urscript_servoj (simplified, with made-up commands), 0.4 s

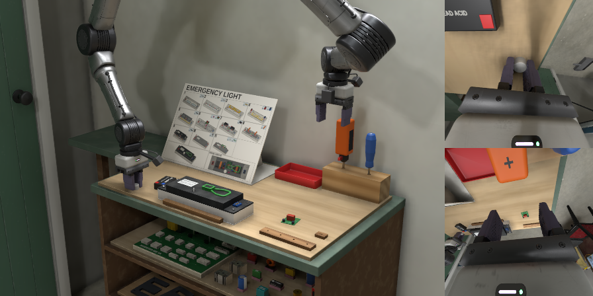R joints 27 44 -65 102 44 -77 44, 388 -232 256, 0 0 -100, 17 -98 0, 68. L joints -5 36 -90 79 -7 -43 15, -11 227 26, 0 0 -100, -99 -17 0, 21. Torso joints 739. Base. Camera -922 -1266 737, 62 72 -33, 76 -65 -1
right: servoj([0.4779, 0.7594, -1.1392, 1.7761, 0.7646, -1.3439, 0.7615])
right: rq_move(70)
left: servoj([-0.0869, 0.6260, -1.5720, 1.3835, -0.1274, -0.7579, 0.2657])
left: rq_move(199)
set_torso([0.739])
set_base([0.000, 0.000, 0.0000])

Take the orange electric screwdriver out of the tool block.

right: servoj([0.4775, 0.7605, -1.1393, 1.7757, 0.7632, -1.3432, 0.7606])
left: servoj([-0.0869, 0.6249, -1.5722, 1.3817, -0.1272, -0.7570, 0.2655])
left: rq_move(147)
set_base([0.000, 0.000, -0.0001])
